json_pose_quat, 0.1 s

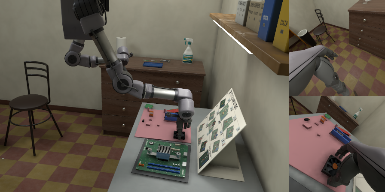R 494 -210 26, 0 0 -100, 26 97 0, 73, tips 15 3 124, 25 91 126, 5 91 125, -11 40 66, -27 38 59. L 219 359 139, 39 3 -92, 69 -67 27, 96, tips 15 12 123, 26 -105 124, 5 -106 125, -16 -106 122, -40 -102 103. Base. Camera 143 -1356 713, 12 92 -38, 99 -11 4
{"right": {"position": [0.494, -0.210, 0.026], "rotation": [0.001, -0.129, -0.992, -0.002], "gripper": 0.073, "thumb": [0.015, 0.003, 0.124], "index": [0.025, 0.091, 0.126], "middle": [0.005, 0.091, 0.125], "ring": [-0.011, 0.040, 0.066], "little": [-0.027, 0.038, 0.059]}, "left": {"position": [0.219, 0.359, 0.139], "rotation": [0.068, 0.895, 0.401, 0.185], "gripper": 0.096, "thumb": [0.015, 0.012, 0.123], "index": [0.026, -0.105, 0.124], "middle": [0.005, -0.106, 0.125], "ring": [-0.016, -0.106, 0.122], "little": [-0.040, -0.102, 0.103]}, "base": [0.000, 0.000, 0.000]}

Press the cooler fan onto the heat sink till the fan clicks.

{"right": {"position": [0.494, -0.210, 0.023], "rotation": [0.000, -0.129, -0.992, -0.001], "middle": [0.005, 0.092, 0.125]}}
